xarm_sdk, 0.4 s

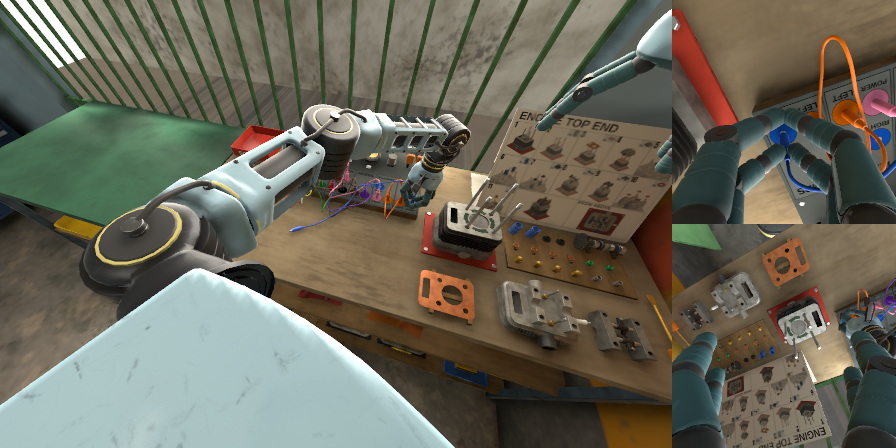R 544 -27 1227, 0 0 -100, 0 100 0, 112, tips 19 -66 131, 19 66 131, -19 66 131, -19 -66 131. L 603 194 884, -6 7 -100, -10 99 7, 0, tips 18 6 130, 19 -6 131, -19 -6 129, -19 11 131. Base. Head 43 54. Camera 103 49 1399, 44 40 -81, 68 -74 0
right.set_servo_cartesian([544.2, -26.9, 1226.6, -180.0, 0.1, 180.0])
right.set_gripper_position(850)
right.move_thumb(18.6, -65.9, 131.2)
right.move_index(18.6, 65.7, 131.2)
right.move_middle(-18.6, 65.7, 131.2)
right.move_ring(-18.6, -65.7, 131.2)
left.set_servo_cartesian([602.7, 194.2, 883.6, 175.7, -2.9, -173.8])
left.set_gripper_position(0)
left.move_thumb(18.4, 6.3, 130.4)
left.move_index(18.6, -5.7, 130.8)
left.move_middle(-18.6, -5.6, 128.8)
left.move_ring(-18.6, 11.1, 130.8)
base.move(0.0, 0.0, 0.0)
head.move(42.6, 53.7)

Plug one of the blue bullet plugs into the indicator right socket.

right.set_servo_cartesian([546.3, -26.4, 1225.5, -179.9, -0.1, 180.0])
left.set_servo_cartesian([600.3, 194.6, 869.3, 175.8, -4.4, -174.0])
left.move_thumb(18.4, 2.2, 129.3)
left.move_index(18.6, 1.5, 127.8)
left.move_middle(-18.6, 0.8, 127.2)
left.move_ring(-18.6, 0.4, 128.3)
base.move(0.0, -0.1, 0.0)
